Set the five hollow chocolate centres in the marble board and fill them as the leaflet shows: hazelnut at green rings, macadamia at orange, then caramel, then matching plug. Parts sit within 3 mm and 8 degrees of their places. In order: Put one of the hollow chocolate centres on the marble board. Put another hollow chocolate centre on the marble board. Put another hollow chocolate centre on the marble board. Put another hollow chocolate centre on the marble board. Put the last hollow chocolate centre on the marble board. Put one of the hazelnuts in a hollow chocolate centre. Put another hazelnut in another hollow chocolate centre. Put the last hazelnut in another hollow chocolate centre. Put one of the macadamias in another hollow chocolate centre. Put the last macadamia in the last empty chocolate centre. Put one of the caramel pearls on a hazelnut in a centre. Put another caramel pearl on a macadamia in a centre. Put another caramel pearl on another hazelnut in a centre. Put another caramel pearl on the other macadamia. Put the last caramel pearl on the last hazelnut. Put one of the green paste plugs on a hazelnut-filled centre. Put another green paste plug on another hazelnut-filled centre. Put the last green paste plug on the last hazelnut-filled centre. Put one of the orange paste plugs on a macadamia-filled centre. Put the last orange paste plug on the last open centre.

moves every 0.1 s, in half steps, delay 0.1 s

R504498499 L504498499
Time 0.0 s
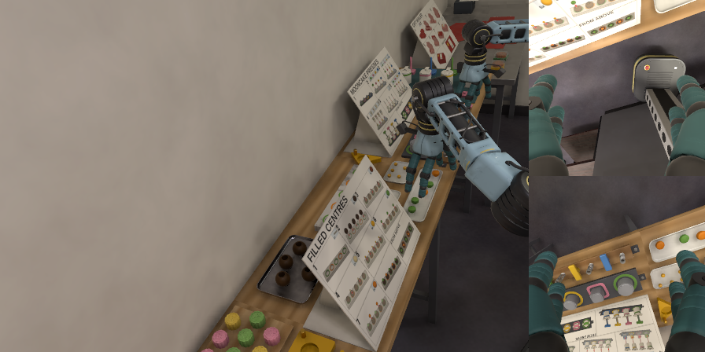C534 R631682577500600500424500435112t519434631i519566631m481566631r481434631e706639571 L568671475500600500576500565112t519566631i519434631m481434631r481566631e590641405

R504494499 L504494499
R504482499e497484499 L504482499e499480503
R504464499e497466499 L504464501e499462503
R504446501e497450499 L504444501e499446504
R504436501e497444497 L504434501e499440504
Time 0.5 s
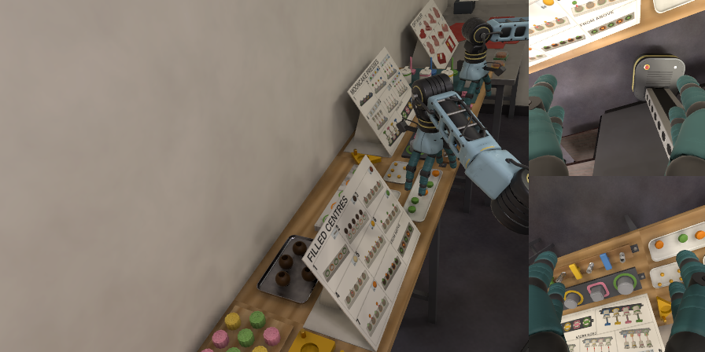C534 R630678576500600500424500435112t519434631i519566631m481566631r481434631e706635571 L568668475500600500576500565112t519566631i519434631m481434631r481566631e590637406

R504436501e495444497 L504434499e499440504
R502440499e495444497 L502440499e499440504
R502440499e497444497 L502440499e499440503
R502442499e497444499 L502442499e499440503
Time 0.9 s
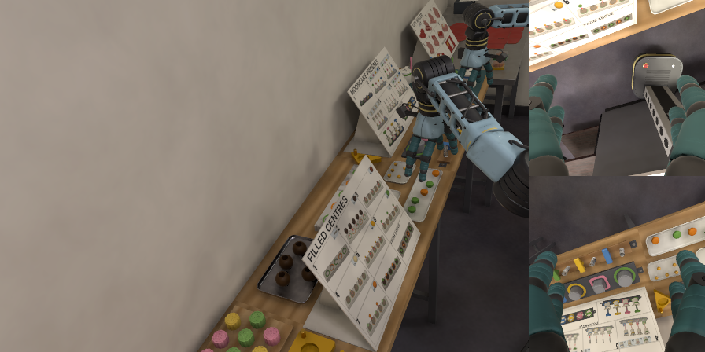C534 R631668577500600500424500435112t519434631i519566631m481566631r481434631e706625571 L568657475500600500576500565112t519566631i519434631m481434631r481566631e590627406

R504446499e498446501 L504446499e500442500
R504460499e501454502 L504460499e500452500
hold
L504490501
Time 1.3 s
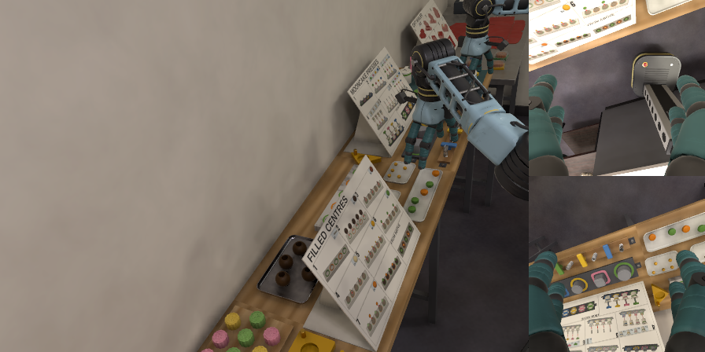C534 R630660576500600500424500435112t519434631i519566631m481566631r481434631e706617571 L568649475500600500576500565112t519566631i519434631m481434631r481566631e590619405

hold
hold
hold
hold
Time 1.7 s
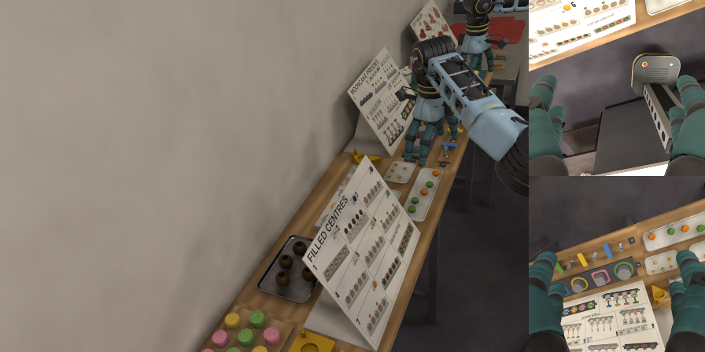C534 R630660576500600500424500435112t519434631i519566631m481566631r481434631e706617571 L568649475500600500576500565112t519566631i519434631m481434631r481566631e590619405

hold
R504498501501496502500
R504500501501488502500
R507500502501474504500
R509500503499460504500
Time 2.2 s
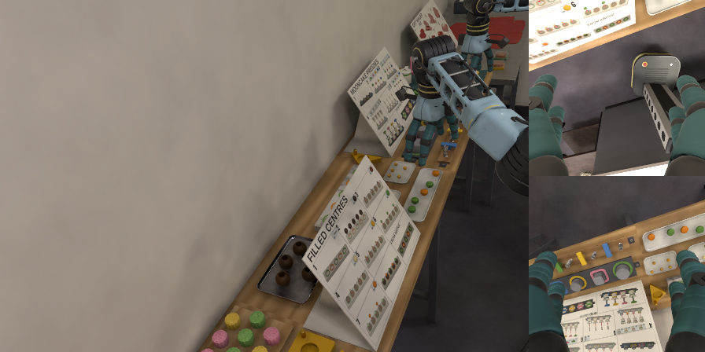C534 R631660577499600500428500430112t519434631i519566631m481566631r481434631e707617571 L568649475500600500576500565112t519566631i519434631m481434631r481566631e590619405

R509500503500446506500
R509500503503432508500
R512502504506418511500
R514502504508406512500e528504516
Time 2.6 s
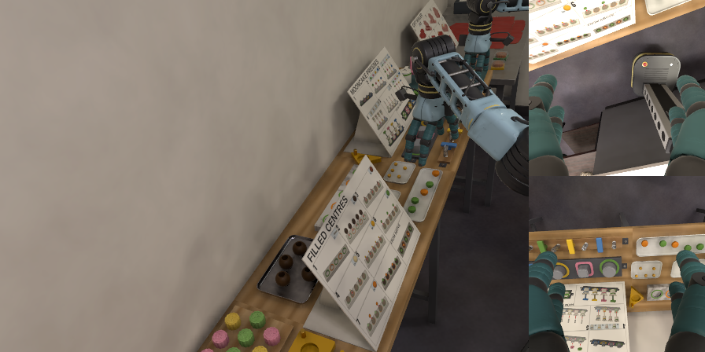C534 R631660577495600501457499410112t519434631i519566631m481566631r481434631e710618573 L568649475500600500576500565112t519566631i519434631m481434631r481566631e590619405

R515500506509394514500e533504516
R516498503513384513500e537504515
R518498502517376513500e539508516
R518498502522370514500e539510516
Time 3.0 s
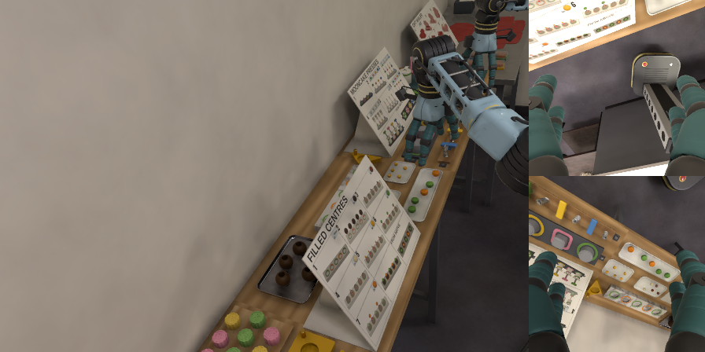C534 R633660578487599502520504402112t519434631i519566631m481566631r481434631e716619576 L568649475500600500576500565112t519566631i519434631m481434631r481566631e590619405

R520498502524364515500e546512516
R521496499528360516500e547512516
R522494497533358516500e549512515
R524492496539360516500
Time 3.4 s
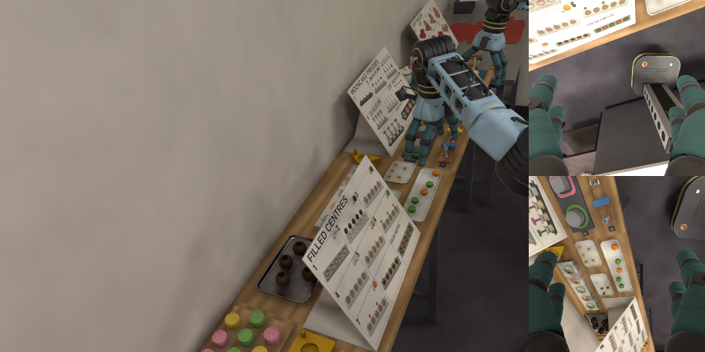C534 R636660578476597502582521447112t519434631i519566631m481566631r481434631e724621579 L568649475500600500576500565112t519566631i519434631m481434631r481566631e590619406

R523492494543362515500
R523492494545364514500
R523490492547370514500e547512507
R522490490549376513500e546510506
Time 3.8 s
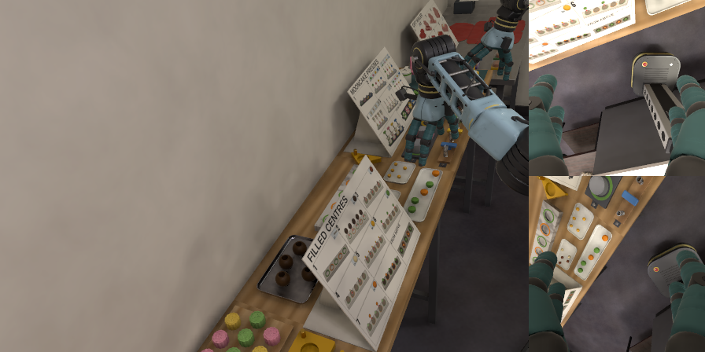C534 R639658577466594504591532526112t519434631i519566631m481566631r481434631e733623581 L568649475500600500576500565112t519566631i519434631m481434631r481566631e590619405

R522490490549384513500e546508504
R522492490548394511500e543508502
R520492489546404510500
R518492490543416509500
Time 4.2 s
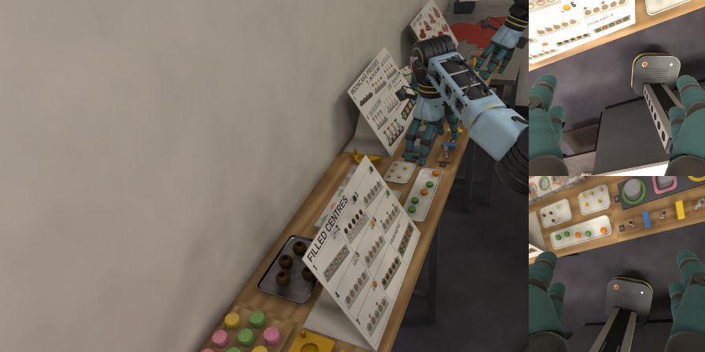C534 R642657576456590505554522581112t519434631i519566631m481566631r481434631e740624581 L568649475500600500576500565112t519566631i519434631m481434631r481566631e590619405

R516492490538428506500
R514494491534440506500
R513496494525454504500
R511496494518468502500
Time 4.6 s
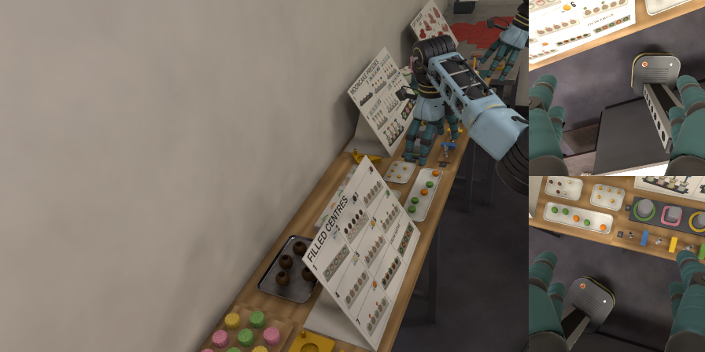C534 R644656574451587506520504598112t519434631i519566631m481566631r481434631e744626581 L568649475500600500576500565112t519566631i519434631m481434631r481566631e590619406

R507496496511480501500
hold
hold
hold
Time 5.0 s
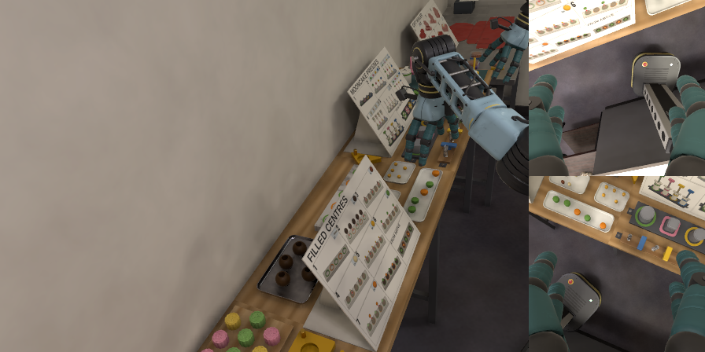C534 R644655574451587506511500599112t519434631i519566631m481566631r481434631e745626581 L568649475500600500576500565112t519566631i519434631m481434631r481566631e590619406

hold
hold
hold
R506498498
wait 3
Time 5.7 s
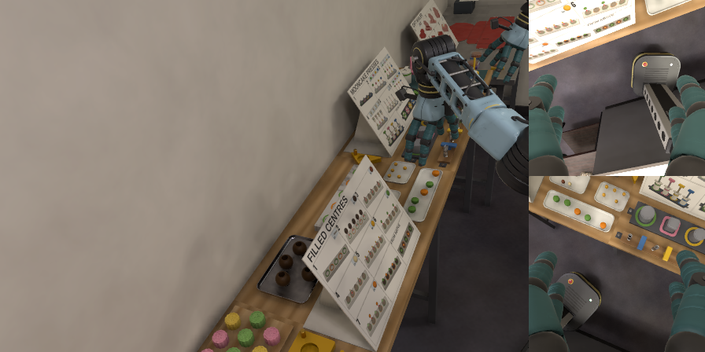C534 R644655574451587506511500599112t519434631i519566631m481566631r481434631e745626581 L568649475500600500576500565112t519566631i519434631m481434631r481566631e590619406

hold
B503501504
B508503512
B515505522
B522507532
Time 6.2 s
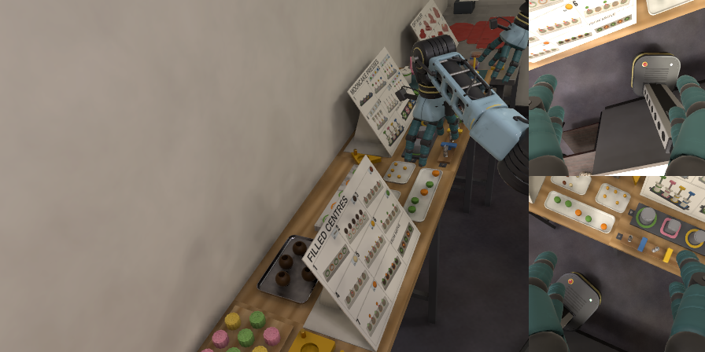C534 R641655573450587504509500600112t519434631i519566631m481566631r481434631e738626584 L567648473500600500574500567112t519566631i519434631m481434631r481566631e589618404

B528509542
B534512551
B539514558
B544516565
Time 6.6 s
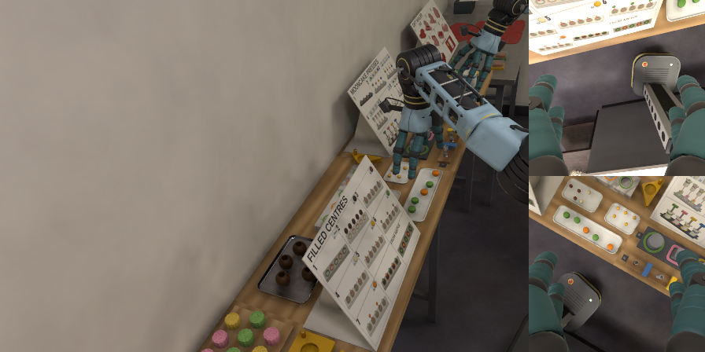C534 R614655571450587498495500600112t519434631i519566631m481566631r481434631e707626595 L555649461500600500565500576112t519566631i519434631m481434631r481566631e586618395

B547518571
B550520576
B553520579
B554521581
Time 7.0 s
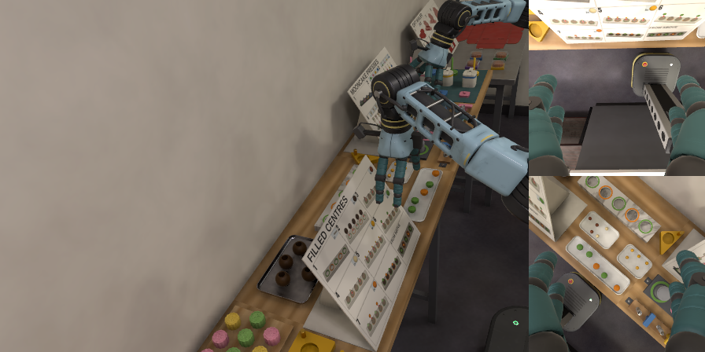C534 R573655559452587487474500597112t519434631i519566631m481566631r481434631e658626602 L538649439500600500547500588112t519566631i519434631m481434631r481566631e583619380

B554521582
B554521581
B553520579
B551519576
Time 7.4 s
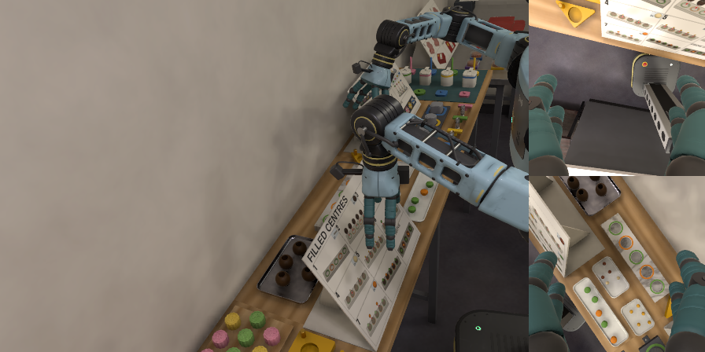C534 R531655535457587476452500588112t519434631i519566631m481566631r481434631e603626597 L526649410500600500525500597112t519566631i519434631m481434631r481566631e584619364

B548518572
B544517566
B540515560
B535512552
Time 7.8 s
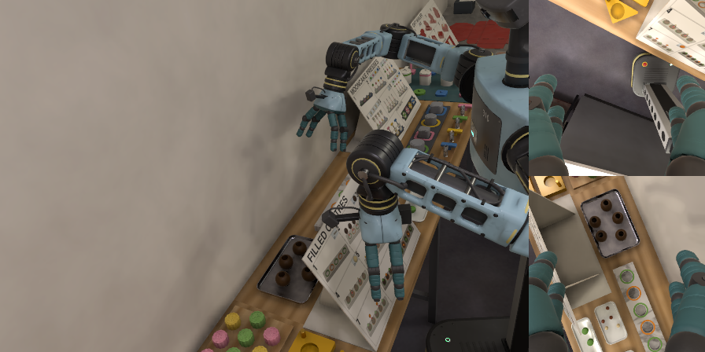C534 R501655506463587468435500576112t519434631i519566631m481566631r481434631e560626584 L521649383500600500504500600112t519566631i519434631m481434631r481566631e588619351

B529510543
B522508534
B516506524
B509503514
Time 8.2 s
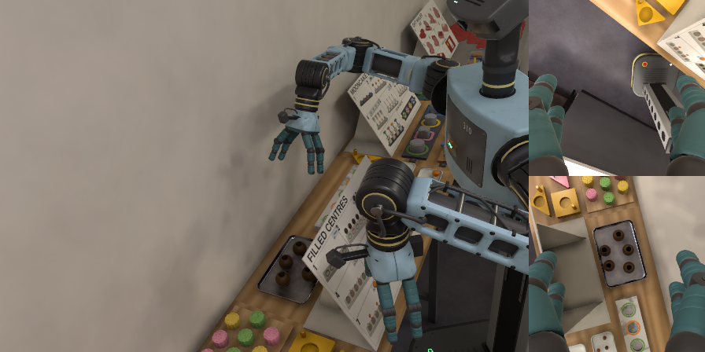C534 R486655487467587464426500567112t519434631i519566631m481566631r481434631e539626573 L522649368500600500492500600112t519566631i519434631m481434631r481566631e591619344

hold
hold
hold
hold
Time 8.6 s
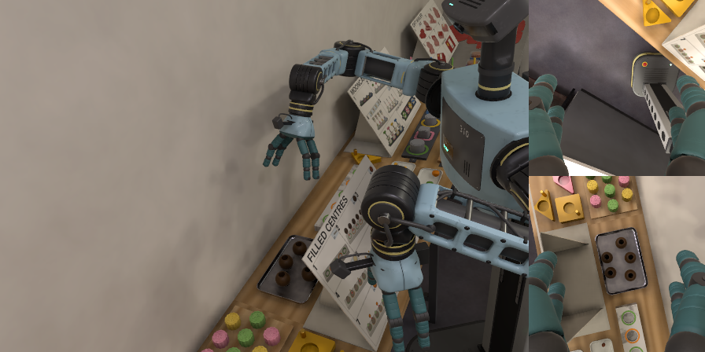C534 R485655485467587463425500566112t519434631i519566631m481566631r481434631e537626572 L523649366500600500490500600112t519566631i519434631m481434631r481566631e591619344

hold
hold
hold
hold
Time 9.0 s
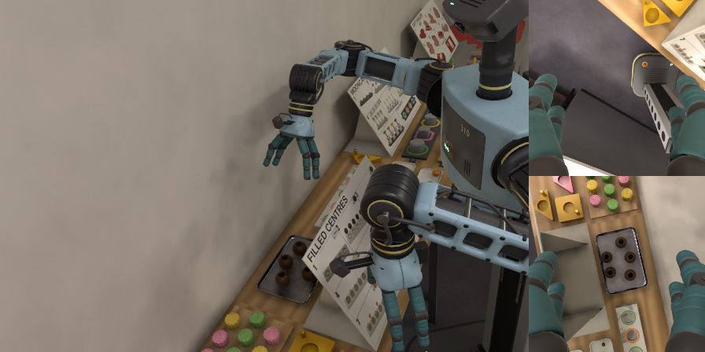C534 R485655485467587463425500566112t519434631i519566631m481566631r481434631e537626572 L522649366500600500490500600112t519566631i519434631m481434631r481566631e591619344

R502516506t500503500i500497500m500497500r500503500
R498538507t500512500i500488500m500488500r500512500
R495566510t500512500
R491586511t500511500i500489500m500489500r500511500
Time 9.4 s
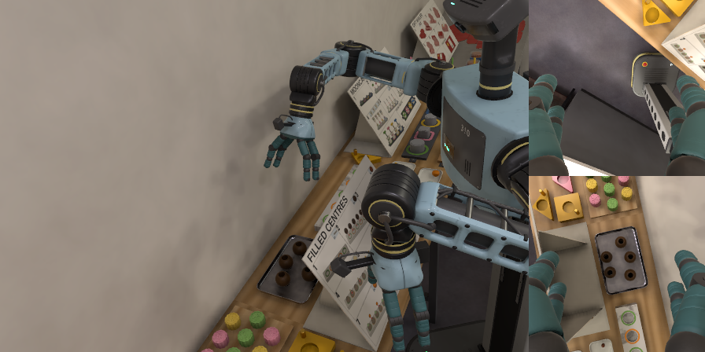C534 R484659485467587463425500566102t519441632i519559632m481559632r481441632e537628573 L522649366500600500490500600112t519566631i519434631m481434631r481566631e591619344

R490604514t500511499i500490499m500490499r500510499
R489614516t500511500i500489500m500489500r500511500
R489620518500498500500t500511500i500489500m500489500r500511500
R489620518t500512500i500488500m500488500r500512500
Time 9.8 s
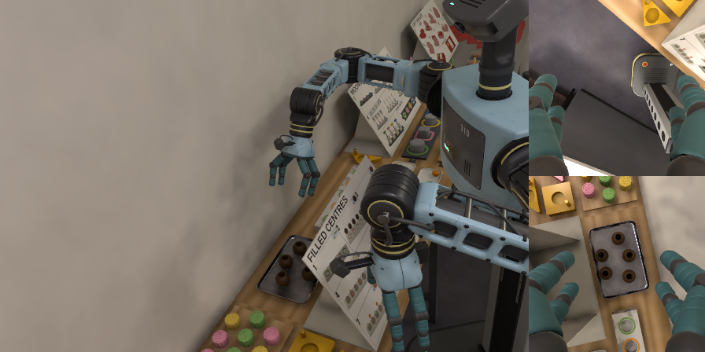C534 R482676487467587463425500566076t519455631i519547631m481547631r481453631e538635574 L522649366500600500490500600112t519566631i519434631m481434631r481566631e591619344

R489622518t500510500i500489500m500489500r500511500e506540506
R489622518t500505500i500495500m500495500r500505500e502540499
R489622516499500503500t500503500i500495500m500495500r500505500e501538497
R489622516t500503499i500496499m500496499r500504499e497540492
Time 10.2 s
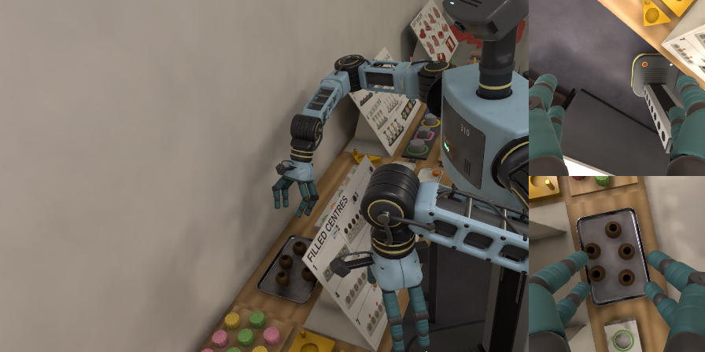C534 R480696490468587463424500565055t519465631i519537631m481537631r481463631e539642575 L522649366500600500490500600112t519566631i519434631m481434631r481566631e591619344

R489618516t500511498i500484497m500484497r500516497
R491610516t500504499i500494499m500494499r500506499
R492592515t500498501i500501501m500501501r500499501
R496572512i500506501m500506501r500494501
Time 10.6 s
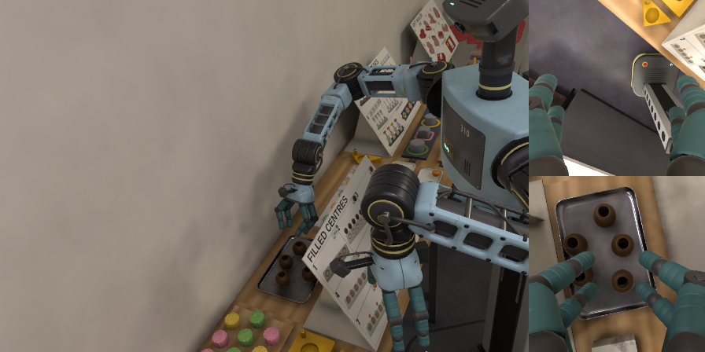C534 R478716492468587462424500565039t519472630i519527630m481527630r481473630e539648573 L522649366500600500490500600112t519566631i519434631m481434631r481566631e591619344

R498544507
R499522504
hold
R501500502500498500500
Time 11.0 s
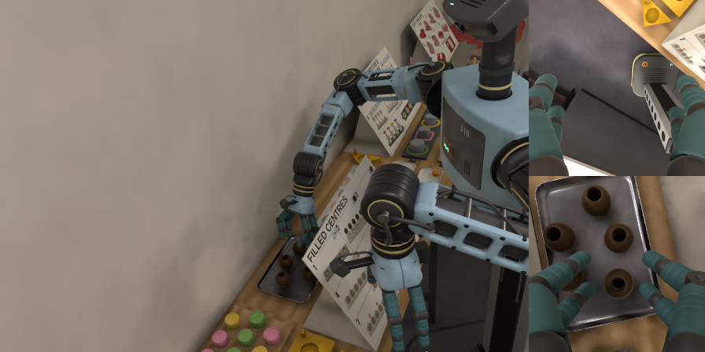C534 R477723494467587462424500565049t519467631i519533631m481533631r481467631e538650573 L522649366500600500490500600112t519566631i519434631m481434631r481566631e591619344

hold
hold
hold
hold
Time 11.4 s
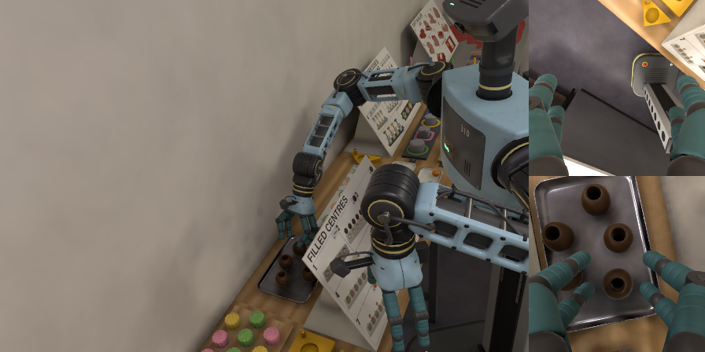C534 R477723494468587462424500565049t519467631i519533631m481533631r481467631e538650573 L522649366500600500490500600112t519566631i519434631m481434631r481566631e591619344

R502514499
R499530498
R499542498
R500544500
R503538501
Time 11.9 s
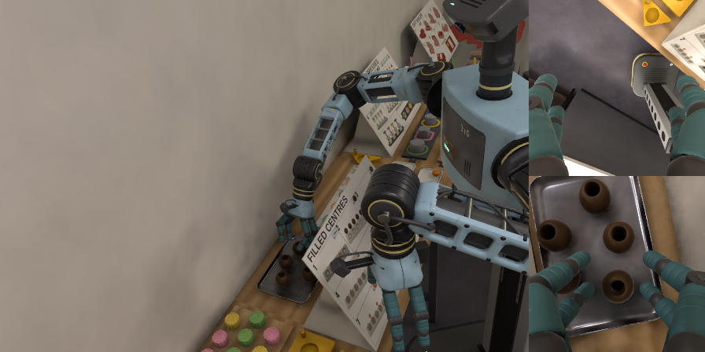C534 R477728493468587462424500565049t519467631i519533631m481533631r481467631e538653571 L522649366500600500490500600112t519566631i519434631m481434631r481566631e591619344

R503530501
R503518501
hold
R503502501
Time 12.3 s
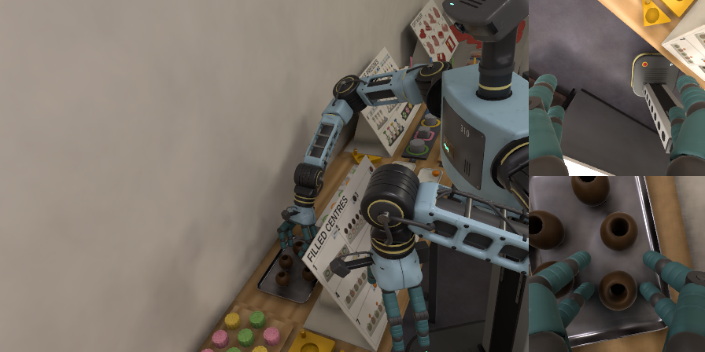C534 R476733493468587462424500565049t519467631i519533631m481533631r481467631e537654570 L522649366500600500490500600112t519566631i519434631m481434631r481566631e591619344

hold
hold
Rt500505500i500495500m500495500r500505500
hold
Rt500505500
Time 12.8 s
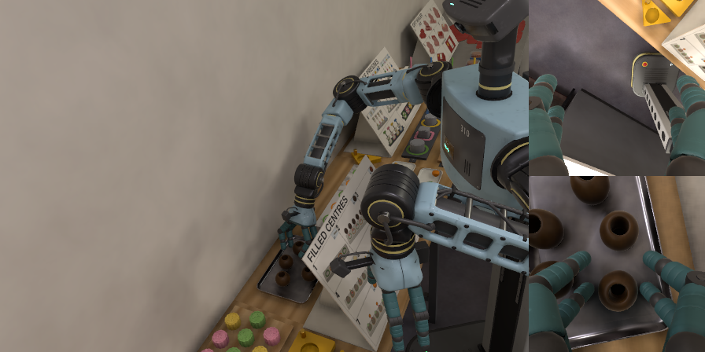C534 R477733493468587462424500565046t519469631i519531631m481531631r481469631e537654570 L522649366500600500490500600112t519566631i519434631m481434631r481566631e591619344

Rt500501500i500499500m500499500r500501500
Rt500503499i500495499m500495499r500505499
Rt500503499
Rt500504499i500495499m500494499r500506499
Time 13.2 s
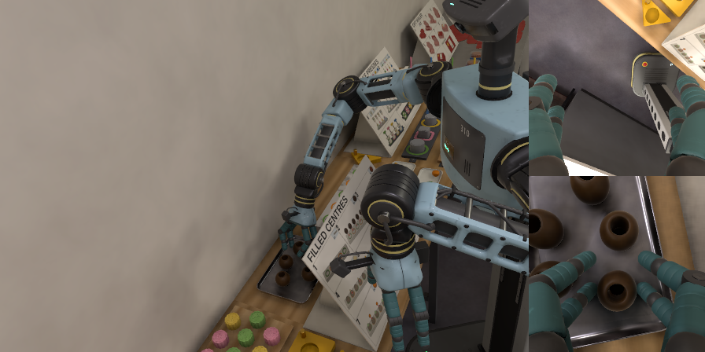C534 R477733493468587462424500565036t519474631i519526630m481529631r481472631e537654570 L522649366500600500490500600112t519566631i519434631m481434631r481566631e591619344

Ri500497500
hold
hold
R503476501t500498501i500502501m500497501r500503501
R504454505
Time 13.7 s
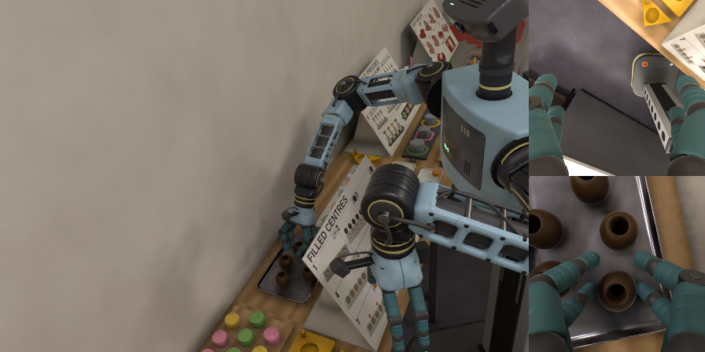C534 R477732493468587462424500565031t519476630i519524630m481528631r481472631e537654570 L522649366500600500490500600112t519566631i519434631m481434631r481566631e591619344

R517434526498502501500m500496500r500504500
R536428549498504501500
R556440578500506500500m500495499r500505499
R571458598500508500500m500494499
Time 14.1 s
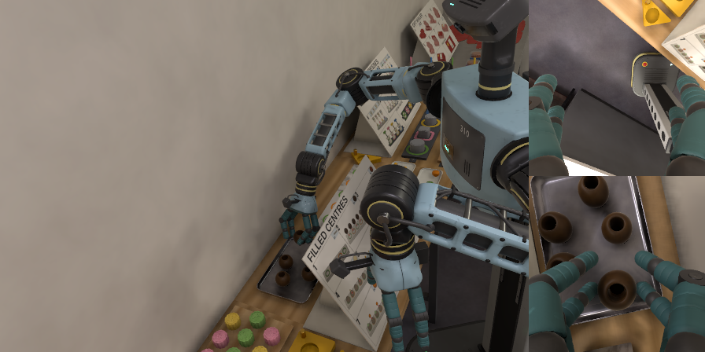C534 R481722500466586462425500566035t519474631i519525631m481528632r481472632e544649578 L522649366500600500490500600112t519566631i519434631m481434631r481566631e591619344

R579478610500508500500r500506499
R583492616499510498500m500493499
R584498617499510498500
R584500617499512498500r500507499
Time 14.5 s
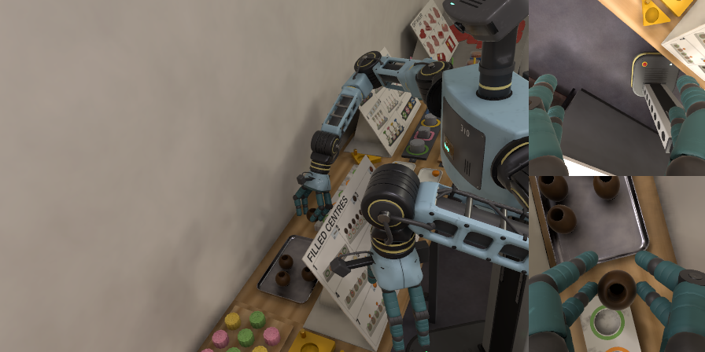C534 R494719518464586464429500570035t519474631i519525631m481528632r481472632e562644590 L522649366500600500490500600112t519566631i519434631m481434631r481566631e591619344

R584500617500512500500m500493498r500507498
R584500619502514499500m500492498r500508498
R586500619502514499500
R586500619501514497500m500491498r500508498e632458504
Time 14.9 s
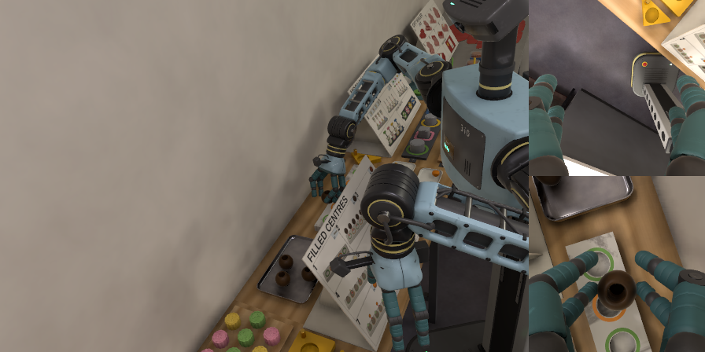C534 R507719537461586467434499575035t519474631i519525631m481528632r481472631e584637596 L522649366500600500490500600112t519566631i519434631m481434631r481566631e591619344

R584500617499512498500r500509498
R584500617499512498500
R584502617500510500500
R584502617500510500500m500490497r500510498e604468469
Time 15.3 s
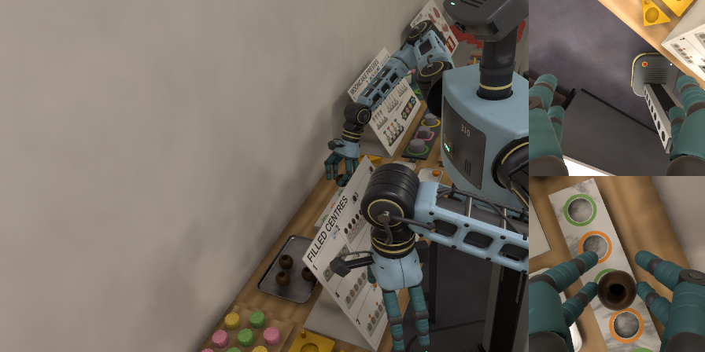C534 R521719557460586469439500579035t519474631i519525631m481528632r481472631e604630594 L522649366500600500490500600112t519566631i519434631m481434631r481566631e591619344

R581504616500510500500e596484466
R577508609500508500500e582500466
R563518588500506500500m500489498r500511498e557510475
R547524564e533514485
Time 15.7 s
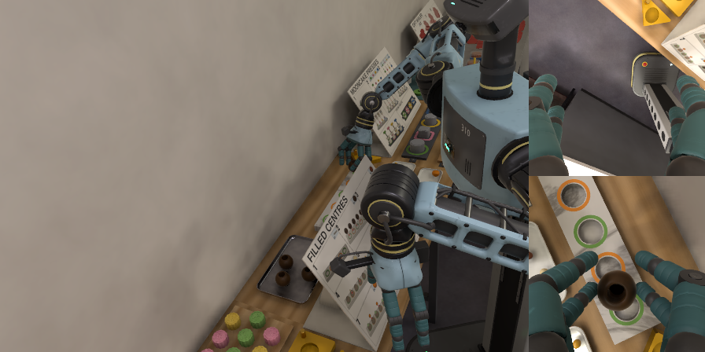C534 R533720574458586471443500582035t519474631i519525631m481527631r481472631e619628588 L522649366500600500490500600112t519566631i519434631m481434631r481566631e591619344

R527522537m500489497r500511497e517508494
Rr500512497e504506499
Rm500488497
hold
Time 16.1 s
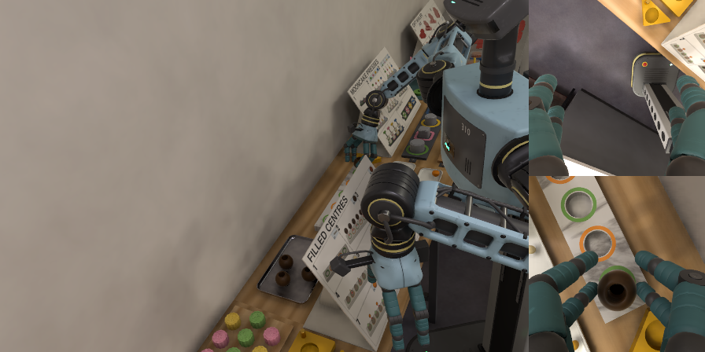C534 R537723579458586471444500583035t519474631i519525631m481527631r481473631e621630587 L522649366500600500490500600112t519566631i519434631m481434631r481566631e591618344

R502498499r500512497
Rm500487497
Rr500513497
hold
Rm500486497
R499500498r500514497
hold
